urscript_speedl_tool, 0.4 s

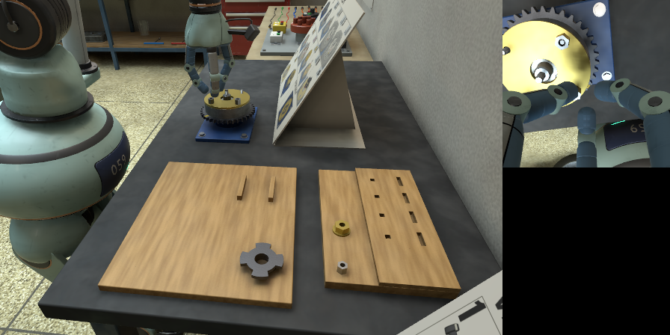R -89 275 703, -1 100 0, -73 0 -68, 19, tips 0 -17 147, 16 8 146, -15 9 147. Base. Camera 1246, -2 57 82, 100 3 0

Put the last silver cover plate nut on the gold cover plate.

speedl(in_tool([0.248, 0.086, 0.011, 0.00, -0.01, -1.24]), a=5)
rq_move(220)
set_thumb([0.000, 0.000, 0.000])
set_index([0.000, 0.000, 0.000])
set_middle([0.000, 0.000, 0.000])
set_base([0.000, 0.000, 0.000])
